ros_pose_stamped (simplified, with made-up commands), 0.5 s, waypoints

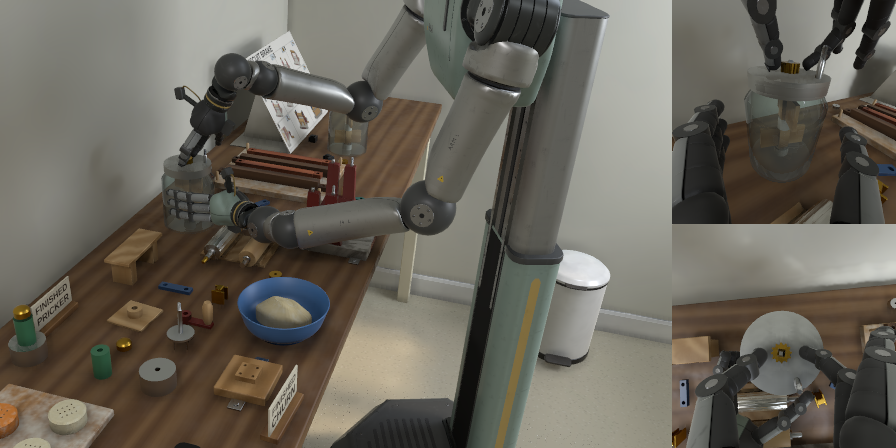R 628 -175 174, 43 -18 -89, -36 -93 1, 36, tips 0 -29 145, 23 98 134, 0 25 146, -23 102 130. L 599 -125 100, 61 -79 -9, -79 -61 1, 126, tips 0 76 145, 23 -74 146, 0 -74 147, -23 -74 146. Base. Camera 475 1311 792, -11 -88 -47, -99 10 6
right_pose: {position: {x: 0.6281, y: -0.1747, z: 0.1737}, orientation: {x: 0.954, y: -0.179, z: 0.234, w: 0.048}}
right_gripper: {position: 0.0361}
right_thumb: {thumb_x: 0.0000, thumb_y: -0.0288, thumb_z: 0.1448}
right_index: {index_x: 0.0230, index_y: 0.0976, index_z: 0.1335}
right_middle: {middle_x: 0.0000, middle_y: 0.0251, middle_z: 0.1462}
right_ring: {ring_x: -0.0230, ring_y: 0.1018, ring_z: 0.1295}
left_pose: {position: {x: 0.5988, y: -0.1252, z: 0.1000}, orientation: {x: 0.664, y: -0.320, z: 0.605, w: 0.300}}
left_gripper: {position: 0.1261}
left_thumb: {thumb_x: 0.0000, thumb_y: 0.0759, thumb_z: 0.1450}
left_index: {index_x: 0.0230, index_y: -0.0744, index_z: 0.1464}
left_middle: {middle_x: 0.0000, middle_y: -0.0743, middle_z: 0.1467}
left_ring: {ring_x: -0.0230, ring_y: -0.0740, ring_z: 0.1465}
base: {forward: 0.0000, left: 0.0000, turn_left: 0.000}

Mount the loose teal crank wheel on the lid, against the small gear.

right_pose: {position: {x: 0.6218, y: -0.1748, z: 0.2085}, orientation: {x: 0.956, y: -0.129, z: 0.260, w: 0.054}}
right_gripper: {position: 0.0358}
right_thumb: {thumb_x: 0.0000, thumb_y: -0.0273, thumb_z: 0.1448}
right_index: {index_x: 0.0230, index_y: 0.1022, index_z: 0.1288}
right_middle: {middle_x: 0.0000, middle_y: 0.0255, middle_z: 0.1461}
right_ring: {ring_x: -0.0230, ring_y: 0.1015, ring_z: 0.1296}
left_pose: {position: {x: 0.5989, y: -0.1252, z: 0.0999}, orientation: {x: 0.664, y: -0.320, z: 0.605, w: 0.300}}
left_thumb: {thumb_x: 0.0000, thumb_y: 0.0750, thumb_z: 0.1451}
left_index: {index_x: 0.0230, index_y: -0.0735, index_z: 0.1465}
left_middle: {middle_x: 0.0000, middle_y: -0.0739, middle_z: 0.1467}
left_ring: {ring_x: -0.0230, ring_y: -0.0739, ring_z: 0.1465}
base: {forward: -0.0001, left: 0.0001, turn_left: 0.000}
